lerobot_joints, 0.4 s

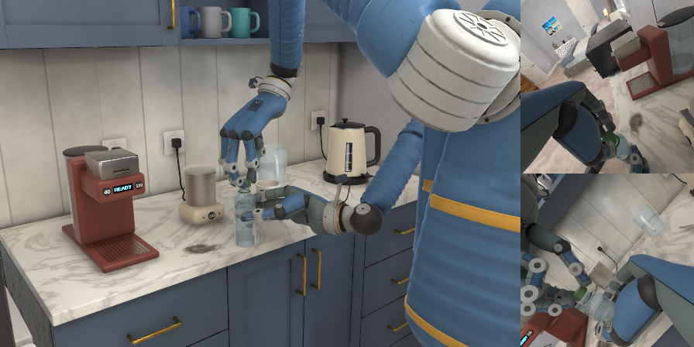R joints 72 14 55 101 -30 77 27, 671 135 95, 50 86 -14, 86 -50 0, 50, tips 27 34 198, 37 110 200, 7 111 200, -21 110 194. L joints 124 -9 28 79 133 80 -28, 674 145 192, 0 0 -100, 21 -98 0, 22, tips 25 -48 198, 42 -96 200, 11 -97 200, -18 -69 90. Torso joints 409. Camera -302 845 545, 76 -59 -28, -61 -79 -1
{"right_j1.pos": 72.2, "right_j2.pos": 14.3, "right_j3.pos": 55.2, "right_j4.pos": 100.9, "right_j5.pos": -29.9, "right_j6.pos": 76.7, "right_j7.pos": 27.0, "right_grip.pos": 33, "right_thumb_x.pos": 26.8, "right_thumb_y.pos": 34.2, "right_thumb_z.pos": 197.9, "right_index_x.pos": 36.5, "right_index_y.pos": 110.5, "right_index_z.pos": 199.8, "right_middle_x.pos": 6.8, "right_middle_y.pos": 110.6, "right_middle_z.pos": 199.5, "right_ring_x.pos": -21.4, "right_ring_y.pos": 109.5, "right_ring_z.pos": 193.5, "left_j1.pos": 123.8, "left_j2.pos": -8.8, "left_j3.pos": 28.2, "left_j4.pos": 79.1, "left_j5.pos": 132.8, "left_j6.pos": 80.2, "left_j7.pos": -27.7, "left_grip.pos": 15, "left_thumb_x.pos": 25.4, "left_thumb_y.pos": -48.2, "left_thumb_z.pos": 198.5, "left_index_x.pos": 42.0, "left_index_y.pos": -96.1, "left_index_z.pos": 199.7, "left_middle_x.pos": 10.8, "left_middle_y.pos": -96.9, "left_middle_z.pos": 199.6, "left_ring_x.pos": -18.4, "left_ring_y.pos": -68.9, "left_ring_z.pos": 90.2, "t1.pos": 408.6}

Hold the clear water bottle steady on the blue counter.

{"right_j1.pos": 72.2, "right_j2.pos": 14.3, "right_j3.pos": 55.2, "right_j4.pos": 100.9, "right_j5.pos": -29.9, "right_j6.pos": 76.6, "right_j7.pos": 27.1, "right_grip.pos": 23, "right_thumb_x.pos": 26.4, "right_thumb_y.pos": 53.4, "right_thumb_z.pos": 194.1, "right_index_x.pos": 36.8, "right_index_y.pos": 99.6, "right_index_z.pos": 197.5, "right_middle_x.pos": 7.0, "right_middle_y.pos": 105.1, "right_middle_z.pos": 198.1, "right_ring_x.pos": -21.9, "right_ring_y.pos": 106.7, "right_ring_z.pos": 192.7, "left_j1.pos": 123.5, "left_j2.pos": -8.9, "left_j3.pos": 28.1, "left_j4.pos": 78.9, "left_j5.pos": 132.8, "left_j6.pos": 80.2, "left_j7.pos": -27.6, "left_grip.pos": 5, "left_thumb_x.pos": 26.3, "left_thumb_y.pos": -68.5, "left_thumb_z.pos": 193.3, "left_index_x.pos": 40.0, "left_index_y.pos": -86.4, "left_index_z.pos": 196.7, "left_middle_x.pos": 10.1, "left_middle_y.pos": -87.2, "left_middle_z.pos": 195.6, "left_ring_x.pos": -18.4, "left_ring_y.pos": -68.5, "left_ring_z.pos": 90.2, "t1.pos": 408.5}
